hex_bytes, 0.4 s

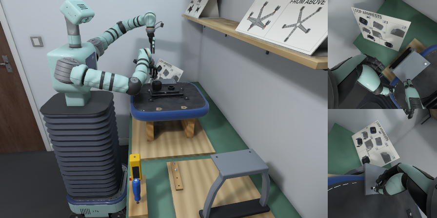R -72 475 1296, 0 100 0, 54 0 84, 5, tips 12 30 105, 20 48 106, 5 47 106. L -73 315 1417, 8 73 -67, 9 -68 -73, 52, tips 12 -7 104, 18 -72 105, 3 -71 105. Base. Camera 767, 0 48 88, 100 0 0

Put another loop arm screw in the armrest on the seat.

80080385B800800800F7B8008008008008008008008008008008008008008008005C0800800800800800800800800800800800800
